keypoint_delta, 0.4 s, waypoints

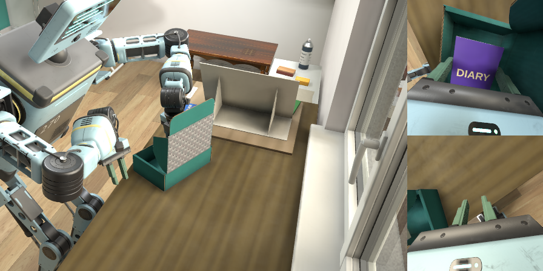R -213 893 1045, 26 94 -22, -66 1 -75, 30. L -34 896 1275, 13 98 16, 75 1 -66, 95. Base. Camera 1002, 4 56 83, 100 -7 0

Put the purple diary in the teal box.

R500500500 L496545494496499502505499497 B500500500
